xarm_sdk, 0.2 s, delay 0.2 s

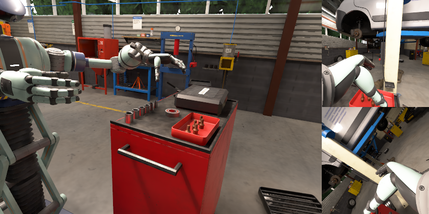R 573 -138 1249, 52 86 -3, 85 -52 -5, 96, tips 15 -12 123, 21 106 124, 4 106 125, -13 107 122. L 680 283 1228, 59 -44 -68, -80 -43 -41, 96, tips 15 12 123, 21 -106 124, 4 -106 125, -13 -107 122. Camera 952 -461 1343, -36 88 -32, 92 40 6
right.set_servo_cartesian([573.4, -138.0, 1248.8, -118.3, -86.5, -3.0])
right.set_gripper_position(850)
right.move_thumb(14.9, -12.0, 123.1)
right.move_index(21.1, 105.6, 124.2)
right.move_middle(3.9, 106.3, 125.3)
right.move_ring(-12.6, 106.7, 121.6)
left.set_servo_cartesian([680.2, 282.7, 1227.8, -148.7, -37.3, -81.9])
left.set_gripper_position(850)
left.move_thumb(15.0, 12.0, 123.1)
left.move_index(21.1, -105.6, 124.2)
left.move_middle(4.0, -106.2, 125.3)
left.move_ring(-12.5, -106.9, 121.5)

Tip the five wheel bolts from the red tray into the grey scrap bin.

right.set_servo_cartesian([573.2, -137.9, 1249.2, -117.9, -86.6, -3.3])
left.set_servo_cartesian([714.6, 286.6, 1166.4, -146.3, -19.0, -88.9])
